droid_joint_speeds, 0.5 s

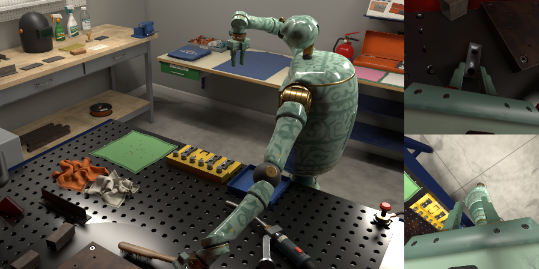R joints 123 59 -95 111 -116 129 -137, 406 -287 366, 0 -1 -100, -58 -81 0, 42. L joints 7 59 18 25 99 -30 -35, 292 875 16, 54 54 -64, 72 -70 1, 29. Torso joints 387. Base. Camera -92 1675 1026, 29 -84 -47, -94 -33 1

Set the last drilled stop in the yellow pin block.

[0.00, 0.00, 0.00, 0.00, 0.00, 0.00, 0.00, 0.62, -0.40, 0.07, 0.01, 0.36, -0.08, 0.09, 0.43, 0.86, 0.000, 0.000, 0.000, 0.000]
